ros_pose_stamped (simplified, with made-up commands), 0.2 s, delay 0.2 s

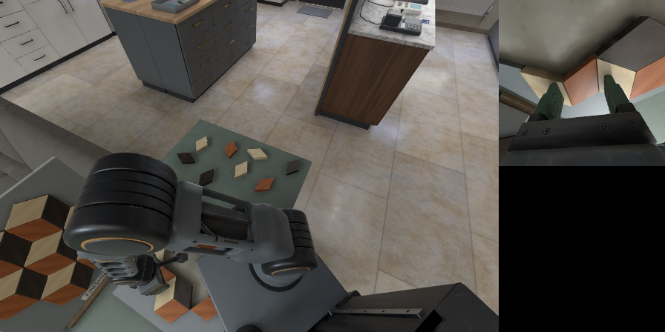R 225 319 882, 0 0 -100, -100 0 0, 68. Base. Camera 1 128 1600, 48 -31 -82, -54 -84 0
pose: {position: {x: 0.2250, y: 0.3191, z: 0.8821}, orientation: {x: -0.707, y: 0.707, z: 0.000, w: 0.002}}
gripper: {position: 0.0681}
base: {forward: 0.0000, left: 0.0000, turn_left: 0.000}

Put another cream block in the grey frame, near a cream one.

pose: {position: {x: 0.2300, y: 0.3156, z: 0.8935}, orientation: {x: -0.707, y: 0.707, z: 0.000, w: 0.002}}
base: {forward: -0.0001, left: 0.0000, turn_left: 0.001}
